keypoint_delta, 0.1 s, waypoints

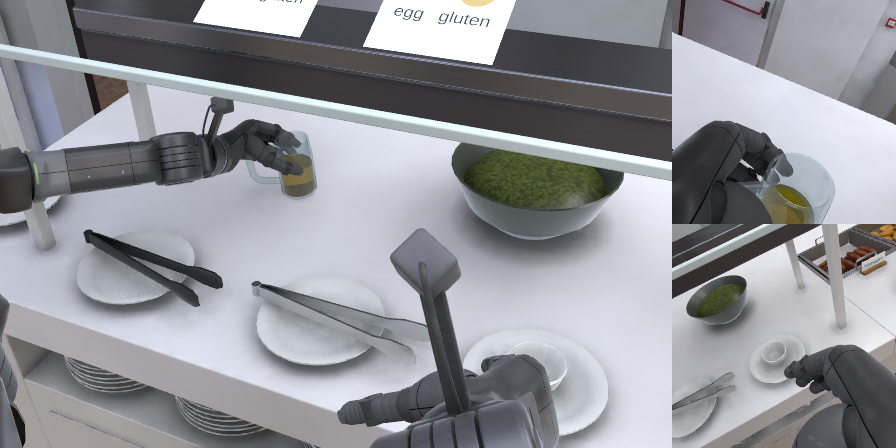R 46 419 377, -44 64 63, 88 18 43, 96, tips 15 -12 123, 21 106 124, 4 106 125, -13 107 122, -28 104 102. L -100 651 1101, 83 54 16, 13 9 -99, 50, tips 15 -12 124, 21 -77 125, 4 -77 125, -13 -74 121, -28 -85 109. Camera 721, -3 58 81, 100 5 0

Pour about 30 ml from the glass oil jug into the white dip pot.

R499500499500499501500499501 L510480480498499514502501486t502479497i500511498m500507498r500503499l500501500
